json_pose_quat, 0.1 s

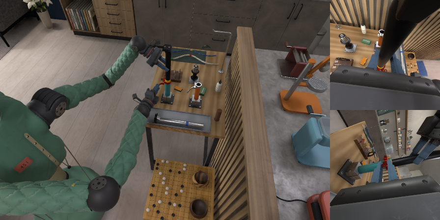R 485 650 168, 2 100 0, 0 0 100, 15. L 520 722 277, 81 6 -58, 8 -100 0, 31. Camera 855 -146 1051, -23 58 -78, 93 38 0
{"right": {"position": [0.485, 0.650, 0.168], "rotation": [0.007, 0.007, 0.706, 0.708], "gripper": 0.015}, "left": {"position": [0.520, 0.722, 0.277], "rotation": [0.018, -0.887, -0.034, -0.459], "gripper": 0.031}}

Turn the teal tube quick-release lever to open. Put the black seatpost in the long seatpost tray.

{"right": {"position": [0.476, 0.646, 0.167], "rotation": [0.003, 0.003, 0.707, 0.707], "gripper": 0.000}, "left": {"position": [0.521, 0.722, 0.278], "rotation": [0.020, -0.887, -0.035, -0.460], "gripper": 0.000}}
